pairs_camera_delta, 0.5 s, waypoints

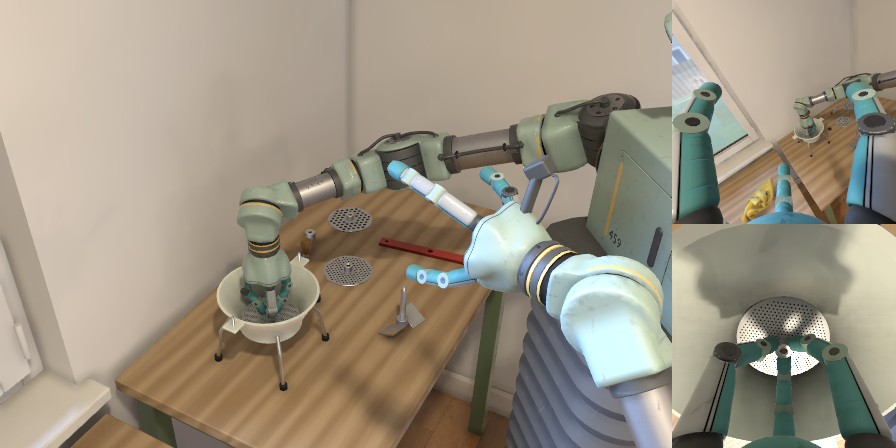R -130 170 1435, 2 82 56, 96 15 -26, 13, tips 0 -15 145, 12 7 146, -13 7 146. L 114 -18 815, -56 -40 73, 81 -46 37, 142, tips 0 82 147, 71 -41 147, -71 -41 147. Base. Camera 1050, -1 -83 -56

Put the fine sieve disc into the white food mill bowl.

R: position x=+0 y=+10 z=+7 grip=-13 thumb thumb_x=+0 thumb_y=+19 thumb_z=-11 index index_x=-24 index_y=-15 index_z=-18 middle middle_x=+26 middle_y=-13 middle_z=-19 | L: position x=+0 y=+0 z=+0 rotation rx=+0.0 ry=+0.0 rz=+0.1 | base forward=+0 left=+0 turn_left=+0.0
